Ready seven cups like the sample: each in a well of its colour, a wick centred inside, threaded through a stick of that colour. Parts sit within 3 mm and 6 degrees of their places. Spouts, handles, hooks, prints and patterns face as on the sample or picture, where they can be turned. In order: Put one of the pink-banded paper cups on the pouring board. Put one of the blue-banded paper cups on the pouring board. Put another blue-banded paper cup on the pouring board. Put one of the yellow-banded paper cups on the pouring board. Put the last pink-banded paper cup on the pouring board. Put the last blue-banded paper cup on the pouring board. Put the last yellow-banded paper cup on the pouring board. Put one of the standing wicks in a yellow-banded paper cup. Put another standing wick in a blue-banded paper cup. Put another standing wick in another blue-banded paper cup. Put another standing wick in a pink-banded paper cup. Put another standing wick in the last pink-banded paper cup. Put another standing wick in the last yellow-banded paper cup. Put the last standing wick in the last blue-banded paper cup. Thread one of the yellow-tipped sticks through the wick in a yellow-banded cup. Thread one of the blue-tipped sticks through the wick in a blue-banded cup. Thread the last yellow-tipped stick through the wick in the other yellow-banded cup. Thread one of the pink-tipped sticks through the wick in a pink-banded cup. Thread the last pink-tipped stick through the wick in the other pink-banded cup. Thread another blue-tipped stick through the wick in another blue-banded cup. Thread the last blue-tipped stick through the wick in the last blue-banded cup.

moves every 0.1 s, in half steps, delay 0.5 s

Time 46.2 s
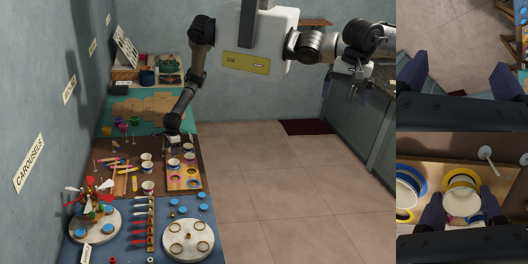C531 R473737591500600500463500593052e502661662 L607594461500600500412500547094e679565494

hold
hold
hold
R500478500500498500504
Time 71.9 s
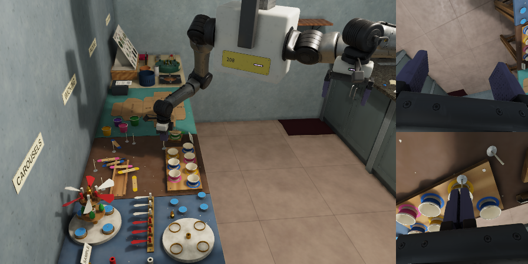C531 R464718595500600500514500599001e509661662 L606594461500600500412500547094e679565494

hold
hold
R500500502
hold
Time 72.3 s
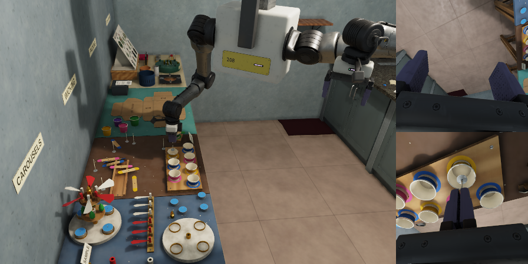C531 R473721591499600500506500600001e513661661 L607594461500600500412500547094e679565494

R500508500
R500522500
R500534500
R500542500
R500540500
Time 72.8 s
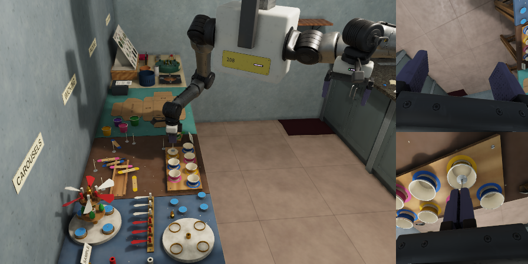C531 R473721591500600500506500600001e512661661 L607594461500600500412500547094e679565494

R500530500
R500516500500500500518
hold
hold
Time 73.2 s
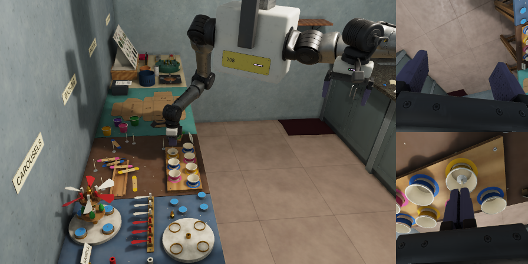C531 R473727591500600500506500600001e513662660 L607594461500600500412500547094e679565494

hold
hold
hold
hold
